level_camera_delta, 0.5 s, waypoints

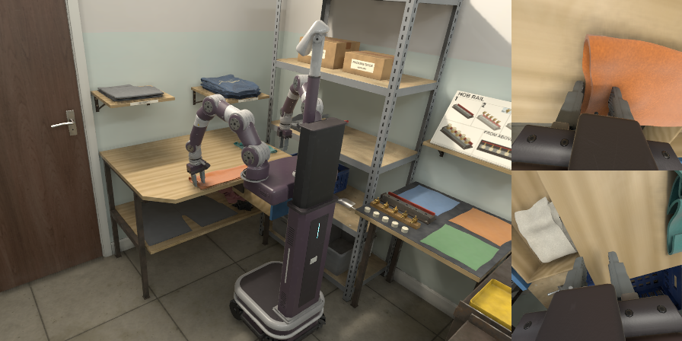R 219 838 2105, 0 100 -1, -48 1 88, 34. L -249 928 1756, 11 99 9, 78 -14 62, 38. Base. Camera 1744, 3 43 90, 100 -6 0

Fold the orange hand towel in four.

R499500500 L506504505504500494487 B500500500
